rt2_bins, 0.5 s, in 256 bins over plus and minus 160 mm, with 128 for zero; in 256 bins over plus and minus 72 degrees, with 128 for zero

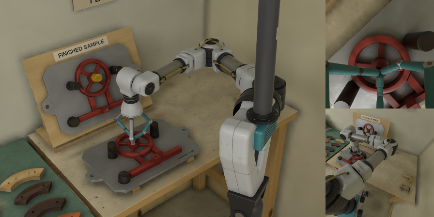R 519 -104 46, 0 0 -100, -100 2 0, 3, tips 0 -8 164, 9 4 167, -6 4 167. Base. Camera -320 1039 1141, 44 -71 -55, -86 -51 -2

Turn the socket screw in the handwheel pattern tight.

0 128 128 127 129 128 77 255 128 129 127 124 128 125 130 127 126 128 128 128
